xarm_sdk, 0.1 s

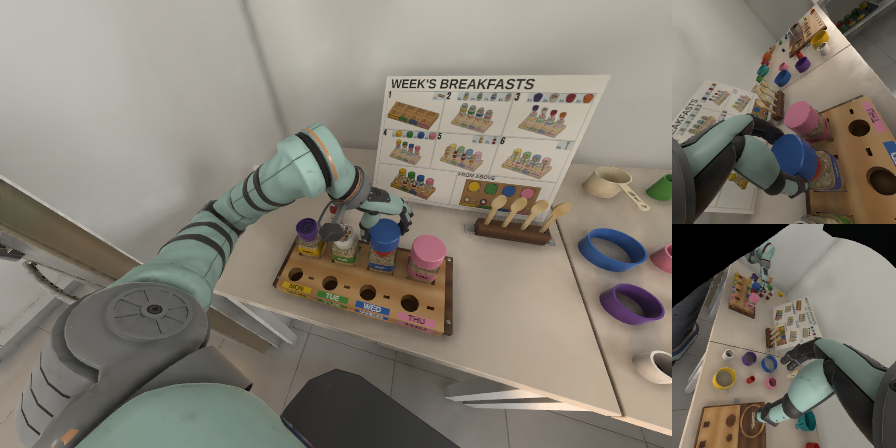R 466 -514 1185, 0 0 -100, 39 92 0, 64, tips 12 1 105, 18 78 105, 4 78 105. L 412 138 938, 0 0 -100, -71 70 0, 52, tips 13 -7 104, 18 -72 105, 4 -72 105. Base. Head 33 40. Camera 178 45 1278, 48 42 -77, 53 -84 -12
right.set_servo_cartesian([465.7, -513.9, 1184.9, 180.0, 0.0, 157.1])
right.set_gripper_position(675)
right.move_thumb(12.3, 1.2, 104.8)
right.move_index(18.3, 77.7, 105.5)
right.move_middle(3.8, 77.8, 105.2)
left.set_servo_cartesian([411.7, 137.7, 937.8, -179.9, 0.0, -134.6])
left.set_gripper_position(544)
left.move_thumb(12.7, -7.4, 104.4)
left.move_index(17.6, -71.7, 105.4)
left.move_middle(3.8, -71.5, 105.2)
base.move(0.0, 0.0, 0.0)
head.move(33.1, 40.2)

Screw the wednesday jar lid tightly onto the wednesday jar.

right.set_servo_cartesian([465.9, -514.2, 1184.7, 180.0, 0.0, 157.1])
right.set_gripper_position(676)
right.move_thumb(11.8, 1.3, 104.8)
right.move_index(18.4, 77.9, 105.4)
left.set_servo_cartesian([412.3, 137.8, 929.4, -179.9, 0.0, -134.6])
left.set_gripper_position(389)
left.move_thumb(13.9, -24.0, 102.7)
left.move_index(17.1, -61.3, 104.7)
left.move_middle(3.6, -64.9, 104.3)
base.move(0.0, -0.1, 0.0)
